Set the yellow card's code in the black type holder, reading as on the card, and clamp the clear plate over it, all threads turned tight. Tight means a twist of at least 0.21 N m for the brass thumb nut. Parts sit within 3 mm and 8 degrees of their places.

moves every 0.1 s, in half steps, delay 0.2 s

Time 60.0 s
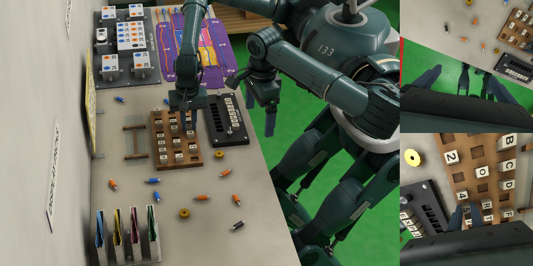C538 R489759591500600501401501488019e502678660 L532708533499600500470500595110e586666480

R510436516
R520438532
R535460552e521470557
R543482568e524478570
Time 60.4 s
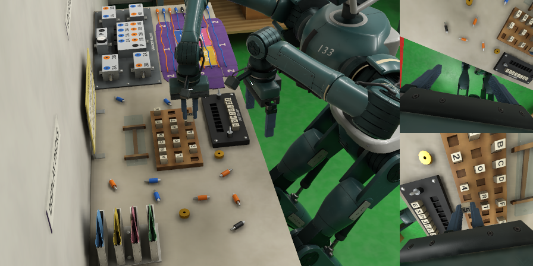C538 R491747595500600501401500488019e505672666 L532708533499600500470500595110e586666480

R545494573
R545500573
R545502573
R541512567
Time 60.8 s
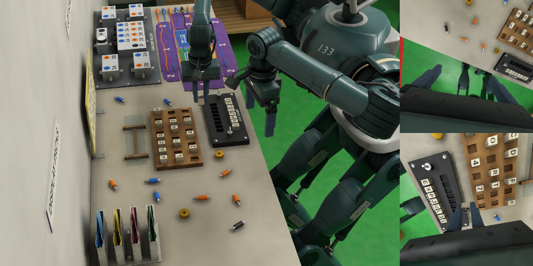C538 R501745610500600500401500488019e510670682 L532708533499600500470500595110e586666480

R534536554
R523548536
R510546516e498516508
R503536504e495508497
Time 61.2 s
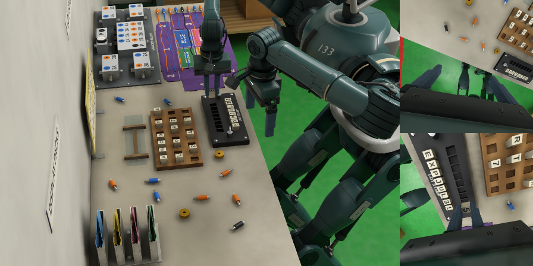C538 R508751622500600501401500488019e514674693 L532708533499600500470500595110e586666480

R500522500
R500510500
R500504500
R500502500
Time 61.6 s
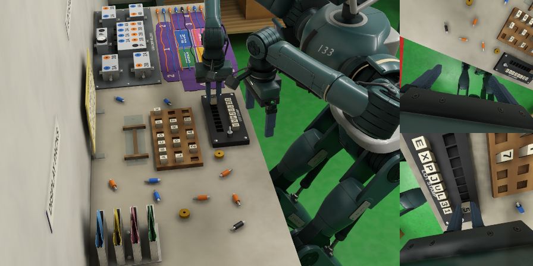C538 R508757623500600501401500488019e513675693 L532708533499600500470500595110e586666480

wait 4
R500502500
R500506500
R500510500
R500512500
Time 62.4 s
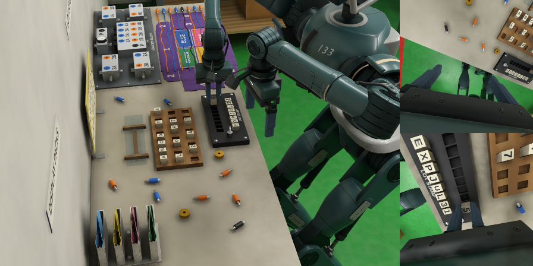C538 R508757623500600501401500488019e513676693 L532708533499600500470500595110e586666480

R500512500
R500508500
hold
hold
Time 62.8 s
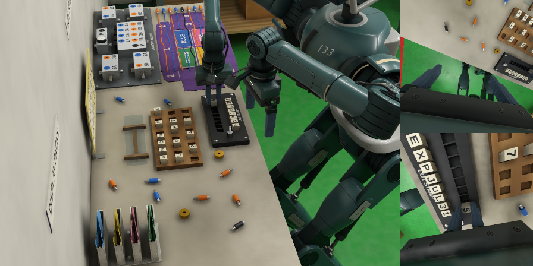C538 R508760623500600501401501488019e512677692 L532708533499600500470500595110e586666480

hold
R500500500500500500513
hold
hold
hold
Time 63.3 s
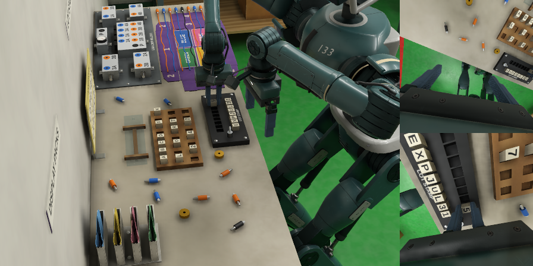C538 R508760623500600501401500488028e512677692 L532708533499600500470500595110e586666480

R500490500
R500472500
R495454487
R489444463
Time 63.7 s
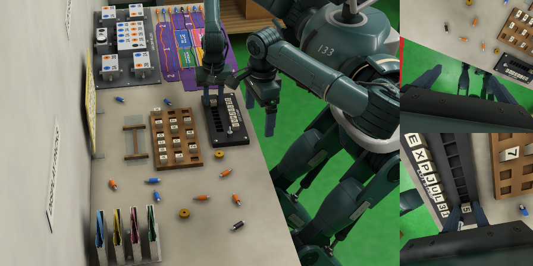C538 R508757623500600501401500488032e513676693 L532708533499600500470500595110e586666480

R482456436e481468442
R475478414e470476414
R469496403e466490401
R469502398e470498401
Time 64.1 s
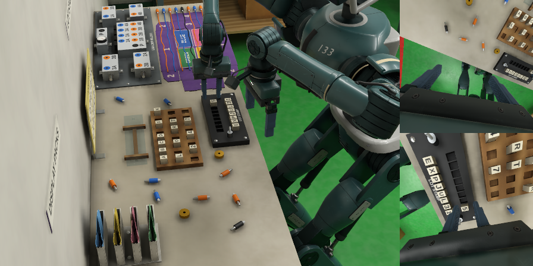C538 R506748613500600501401500488032e509670681 L532708533499600500470500595110e586666480

R471500399
R471500399
R470500401
R470502401
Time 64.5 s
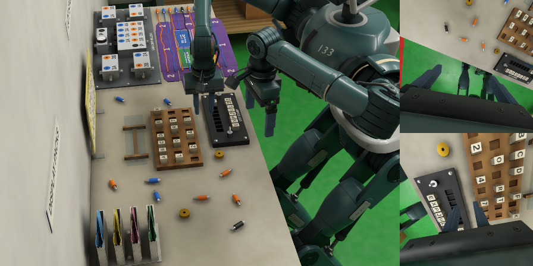C538 R499748591501600501401501488032e504671659 L532708533499600500470500595110e586666480

R472514411
R480536432
R487546458
R493546483
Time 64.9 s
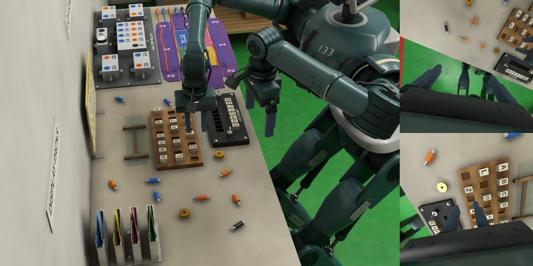C538 R494750570501600501401501488032e503677640 L532708532499600500470500595110e586666480

R496534498
R499522502
R500510500
R500504500
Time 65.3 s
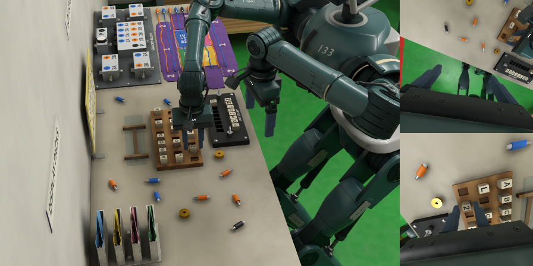C538 R492759567501600501401501488032e503681637 L532708533499600500470500595110e586666480

hold
hold
R500500500500500500468
hold
hold
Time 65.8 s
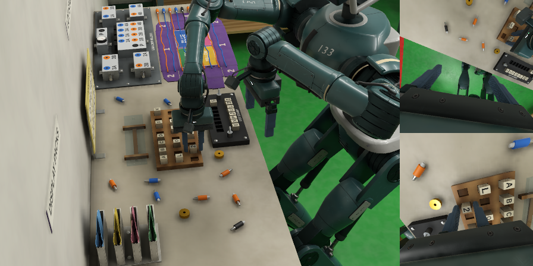C538 R493760567500600501401501488028e503682637 L532708533499600500470500595110e586666480

hold
hold
hold
R500490500
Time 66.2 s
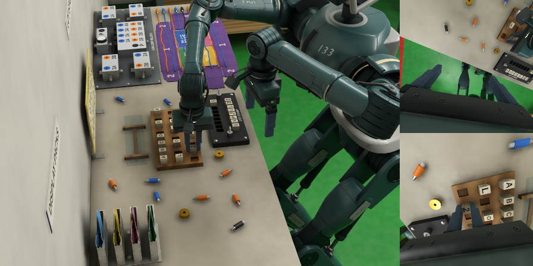C538 R492760567500600501401501488019e503682637 L532708533499600500470500595110e586666480

R500472500e505478503
R502448510
R508430524
R517438548
R526464575
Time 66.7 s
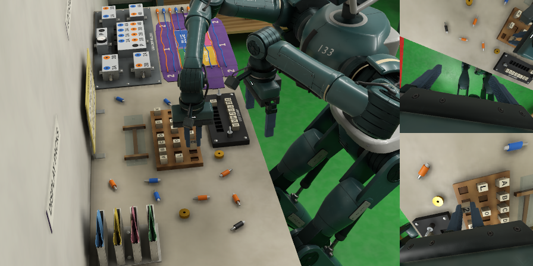C538 R493752568500600501401500488019e504675641 L532708532499600500470500595110e586666480

R529486592
R531496597
R533500596
R531502595e519490594
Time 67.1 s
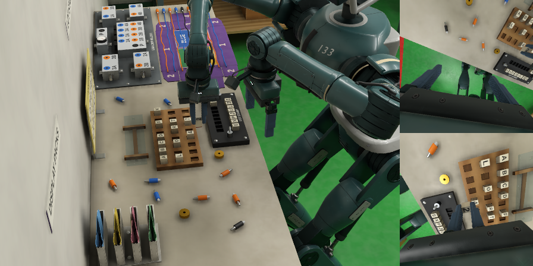C538 R498745585500600500401500488019e505670660 L532708533499600500470500595110e586666480

R531502597e526492593
R532502598
R530516586
R522538564
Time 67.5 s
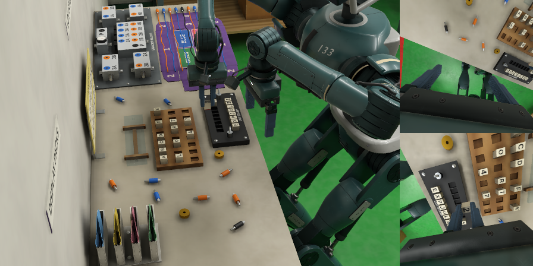C538 R505745606500600500401500488019e510669681 L532709533499600500470500595110e586666480

R512548539
R505546518
R500536504
R500520500
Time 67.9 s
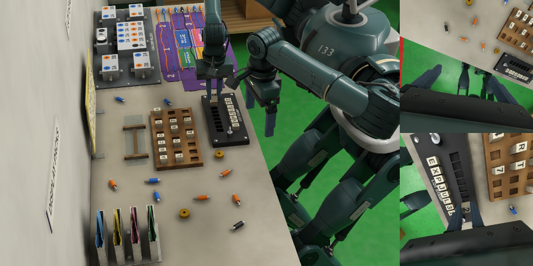C538 R509754618500600501401501488019e512674689 L532708533499600500470500595110e586666480

R500510500
hold
hold
hold
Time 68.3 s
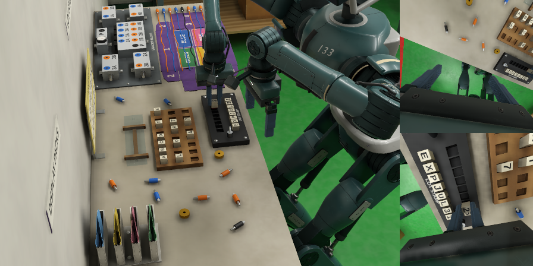C538 R509757618500600501401500488019e511675688 L532708533499600500470500595110e586666480

R500502500
hold
R501506498
R501510498
R500512500
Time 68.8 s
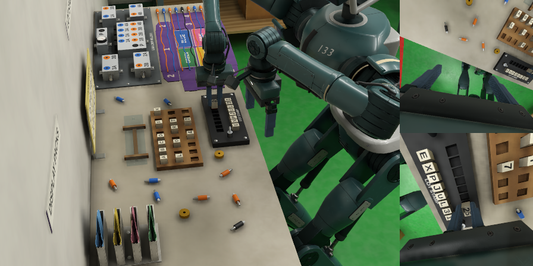C538 R509757618500600501401500488019e510676688 L532708533499600500470500595110e586666480

R499512502e499498497
R500510500
hold
hold
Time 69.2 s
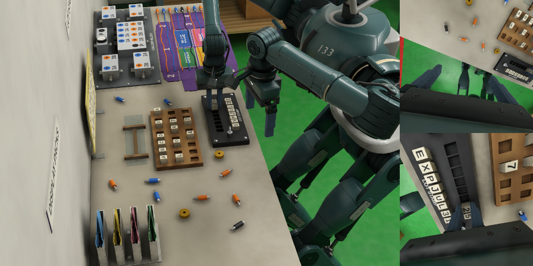C538 R509760618500600501401500488019e510676687 L532708533499600500470500595110e586666480

R500502500500500500513
hold
hold
hold
